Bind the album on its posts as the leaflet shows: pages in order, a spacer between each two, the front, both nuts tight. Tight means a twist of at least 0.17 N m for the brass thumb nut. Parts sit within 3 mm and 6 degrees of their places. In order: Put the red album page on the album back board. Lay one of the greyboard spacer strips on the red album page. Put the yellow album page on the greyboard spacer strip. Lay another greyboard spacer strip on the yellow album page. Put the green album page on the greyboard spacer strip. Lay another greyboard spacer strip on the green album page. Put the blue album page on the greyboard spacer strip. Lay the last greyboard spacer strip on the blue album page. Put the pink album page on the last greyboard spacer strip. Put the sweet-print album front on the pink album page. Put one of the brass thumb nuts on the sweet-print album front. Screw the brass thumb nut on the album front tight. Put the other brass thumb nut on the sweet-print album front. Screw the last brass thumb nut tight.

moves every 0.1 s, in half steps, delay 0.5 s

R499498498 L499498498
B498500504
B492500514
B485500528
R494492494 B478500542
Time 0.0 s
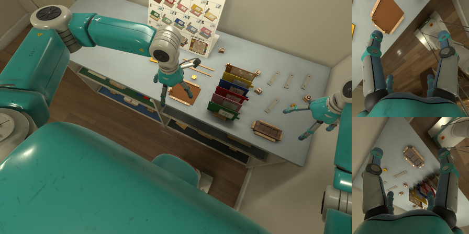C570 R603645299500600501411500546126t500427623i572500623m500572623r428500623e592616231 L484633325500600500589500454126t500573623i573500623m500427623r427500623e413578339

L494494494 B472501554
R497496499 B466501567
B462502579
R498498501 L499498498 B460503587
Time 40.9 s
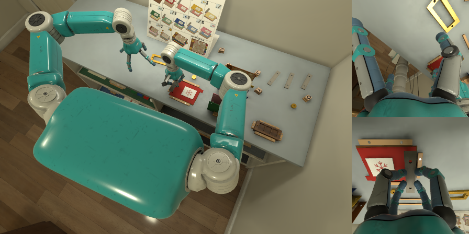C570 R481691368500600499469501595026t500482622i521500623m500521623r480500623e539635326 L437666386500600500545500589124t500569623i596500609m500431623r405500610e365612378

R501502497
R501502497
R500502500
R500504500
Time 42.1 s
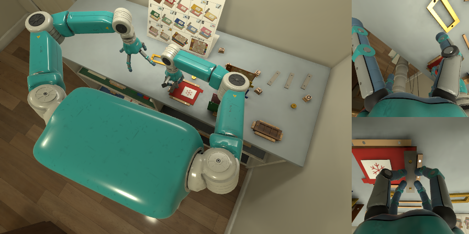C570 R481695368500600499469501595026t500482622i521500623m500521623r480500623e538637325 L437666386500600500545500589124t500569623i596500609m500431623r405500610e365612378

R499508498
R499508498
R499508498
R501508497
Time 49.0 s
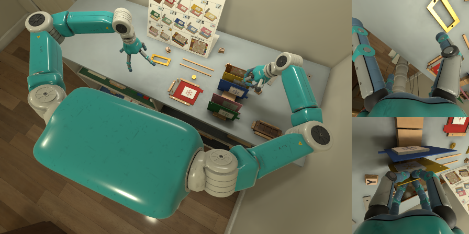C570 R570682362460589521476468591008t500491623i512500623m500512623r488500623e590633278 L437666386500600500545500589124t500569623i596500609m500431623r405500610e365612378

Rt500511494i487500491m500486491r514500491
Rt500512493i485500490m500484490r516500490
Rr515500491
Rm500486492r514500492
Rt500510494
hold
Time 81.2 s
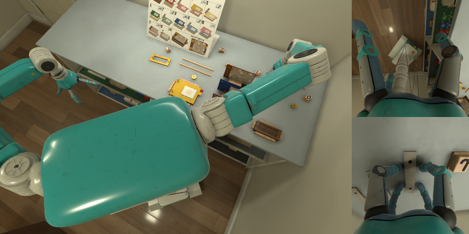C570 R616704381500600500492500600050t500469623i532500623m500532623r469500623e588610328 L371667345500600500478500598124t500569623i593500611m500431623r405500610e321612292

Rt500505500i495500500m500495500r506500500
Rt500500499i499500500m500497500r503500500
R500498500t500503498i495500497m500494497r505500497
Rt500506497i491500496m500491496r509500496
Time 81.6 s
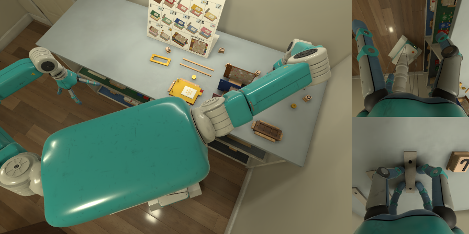C570 R617704381500600500492500600036t500476623i525500623m500525623r475500623e588610328 L371667345500600500478500598124t500569623i593500611m500431623r405500610e321612292

hold
Rm500492497
Rt500505498i491500497m500491496r510500496
Rt500506498i490500496m500489496r511500495
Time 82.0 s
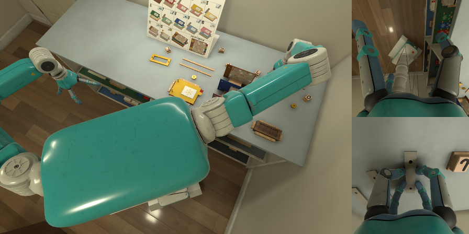C570 R617704381500600500492500600031t500479623i523500624m500523624r479500624e588610328 L371667345500600500478500598124t500569623i593500611m500431623r405500610e321612292

Rt500507497i489500495m500488495r513500494
hold
R499492498
R499484498
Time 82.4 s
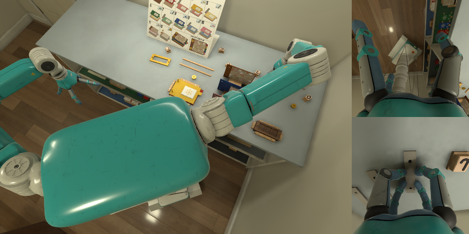C570 R617704381500600500492500600027t500481622i520500622m500521623r480500623e588610328 L371667345500600500478500598124t500569623i593500611m500431623r405500610e321612292

R502466499
R499448498
R479430496500498500500
R453416495500494500500
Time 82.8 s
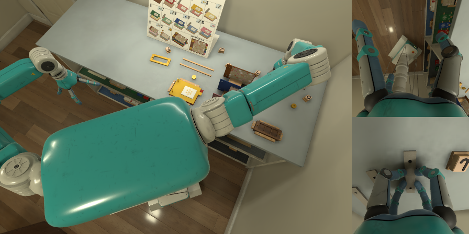C570 R616704381500600500492500600027t500481622i520500622m500521623r480500623e588610327 L371667345500600500478500598124t500569623i593500611m500431623r405500610e321612292

R430408492500490500500
R415408490500488500500
R404420492500486500500
R396434494498486501500
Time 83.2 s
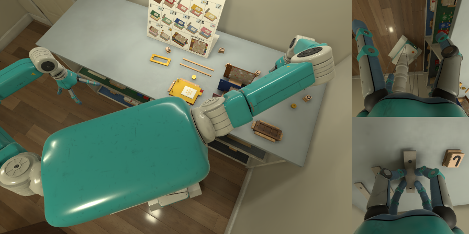C570 R616696381500600500492500600027t500481622i520500622m500521623r480500623e589603324 L371667345500600500478500598124t500569623i593500611m500431623r405500610e321612292

R385454498498486501500
R378474502500486500500
R376488506501486502500
R377494508499486503500
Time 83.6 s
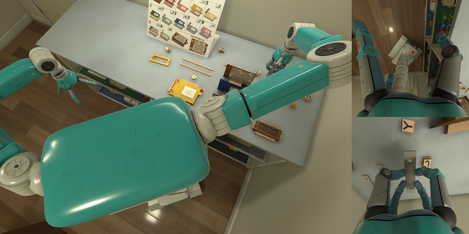C570 R600677379501600500484500599026t500481622i520500622m500521623r480500623e589590314 L371667345500600500478500598124t500569623i593500611m500431623r405500610e321612292

R374498507498486501500
R373500506500484500500
R374498503501484502500
R376498499499484503500
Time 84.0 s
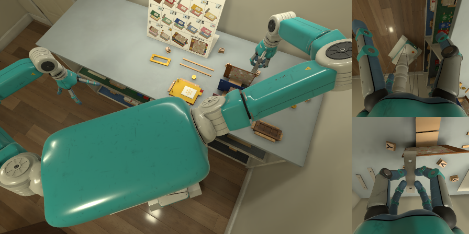C570 R578669379501600500475500597026t500481622i520500622m500521623r480500623e589588313 L371667345500600500478500598124t500569623i593500611m500431623r405500610e321612292

R375498497498482501500e469540574
R372498497500480500500
R373496494500480500500
R375498488501480502500
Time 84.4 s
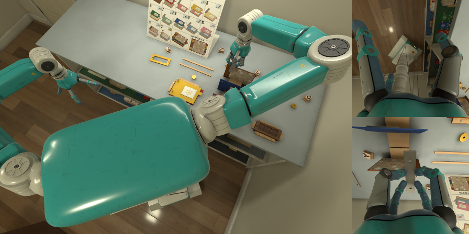C570 R548669381501600500463500593026t500481622i520500622m500521623r480500623e587596325 L371667345500600500478500598124t500569623i593500611m500431623r405500610e321612292

R375498486501480502500
R376498483500480500500
R377498477500480500500
R378498470501480502500
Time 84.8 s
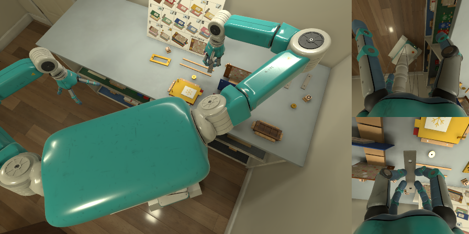C570 R521669381500600500451500587026t500481622i520500622m500521623r480500623e578606342 L371667345500600500478500598124t500569623i593500611m500431623r405500610e321612292

R379498465501482502500e393516554
R381498459500482500500
R381496457500482500500
R382496454501482502500
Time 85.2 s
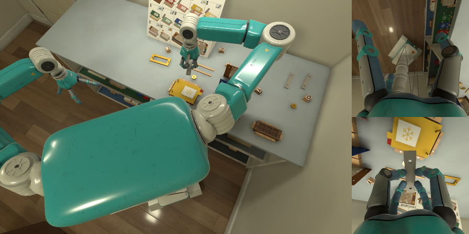C570 R497669378500600500440500580026t500481622i520500622m500521623r480500623e566612355 L371667345500600500478500598124t500569623i593500611m500431623r405500610e321612292

R383502455501484502500
R382508458500484500500
R382516465500482500500
R382524474501482502500
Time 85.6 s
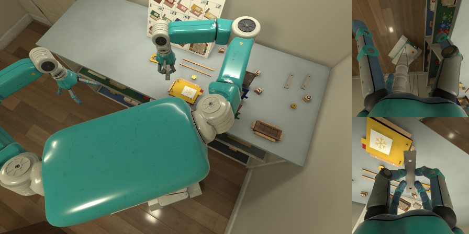C570 R471669371500600500429500571026t500481622i520500622m500521623r480500623e543616367 L371667345500600500478500598124t500569623i593500611m500431623r405500610e321613292

R395538481501486502500
R415550486501488502500
R446550490499492503500
R476540495
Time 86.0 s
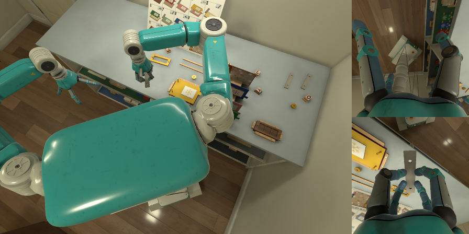C570 R445670362500600500421500561026t500481622i520500622m500521623r480500623e517619371 L371667345500600500478500598124t500569623i593500611m500431623r405500610e321613292

R497522499
hold
hold
hold
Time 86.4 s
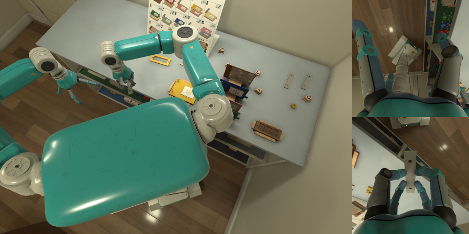C570 R423678358501600500415500552026t500481622i520500622m500521623r480500623e494624367 L371667345500600500478500598124t500569623i593500611m500431623r405500610e321613292

B500500496
B501500487
B502500475
B502499463
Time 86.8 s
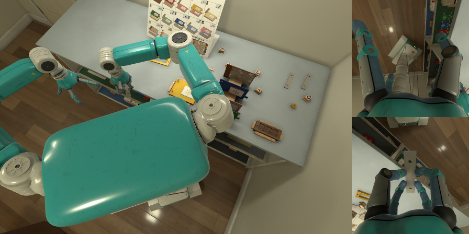C570 R420684358500600500414500551026t500481622i520500622m500521623r480500623e492628366 L371667345500600500478500598124t500569623i593500611m500431623r405500610e321613292

L503498501 B503498452
R502498499 B504496444
R501498502499500498500 B504495437
R503498501 B505493432
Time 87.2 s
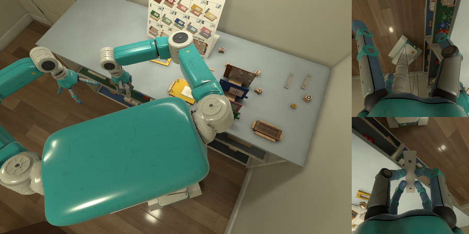C570 R421684358499600500415500552026t500481622i520500622m500521623r480500623e493628365 L371667346500600500479500598124t500569623i593500611m500431623r405500610e321613293

L502496499 B505490431
B505487432
B505485433
B504482436
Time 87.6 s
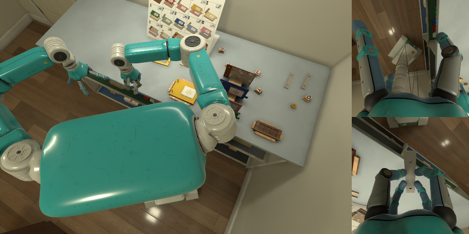C570 R435684364500600500424500565026t500481622i520500622m500521623r480500623e510628358 L385667360500600500495500600124t500569623i593500611m500431623r405500610e327613320

B503479443
B503476448
B502473456
B501471467
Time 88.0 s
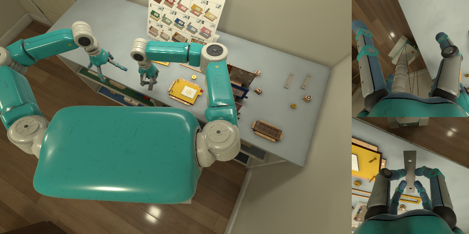C570 R454684368500600499439500579026t500481622i520500622m500521623r480500623e524628349 L404667375500600500516500599124t500569623i593500611m500431623r405500610e338613344

B500469474
L497496495 B499467484
B497465495
R496496498
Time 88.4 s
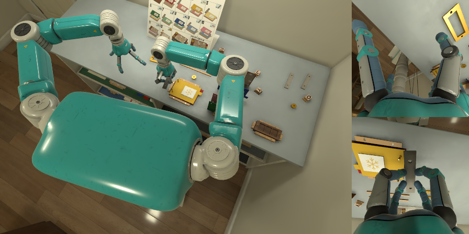C570 R477684369500600500460500592026t500481622i520500622m500521623r480500623e541628332 L430667387500600500539500592124t500569623i593500611m500431623r405500610e360613376

hold
hold
hold
hold
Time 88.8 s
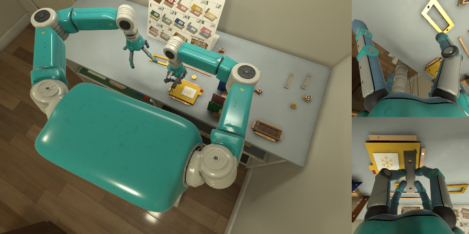C570 R485684369500600499468500595026t500481622i520500622m500521623r480500623e545628328 L440667391500600500547500588124t500569623i593500611m500431623r405500610e367613383

hold
hold
hold
hold
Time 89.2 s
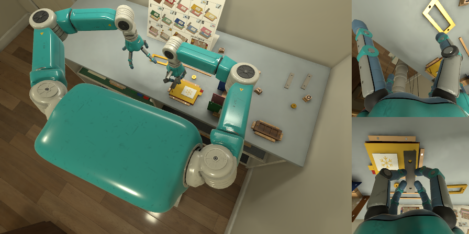C570 R484684368500600500467500595026t500481622i520500622m500521623r480500623e544627328 L439667390500600500546500589124t500569623i593500611m500431623r405500610e366613382

hold
R501510495498502501500 B500500500
R503522489497502502500
R506526487496504500500
